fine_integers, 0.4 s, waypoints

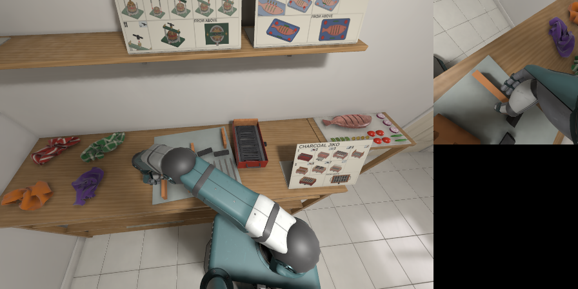R 321 537 102, 25 -49 -84, -26 80 -54, 33, tips 15 23 124, 21 71 125, 4 71 125. Base. Head 7 55. Camera 12 182 953, 57 7 -82, 12 -99 0
32098,53697,10191,-4861,28159,-8111,3251,1507,2300,12434,2124,7050,12544,361,7052,12493,0,0,0,1202,9608

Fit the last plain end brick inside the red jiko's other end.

32152,53720,5941,-4870,28184,-8082,3607,1518,2079,12431,2122,7247,12543,363,7248,12492,0,0,-3,1200,9608
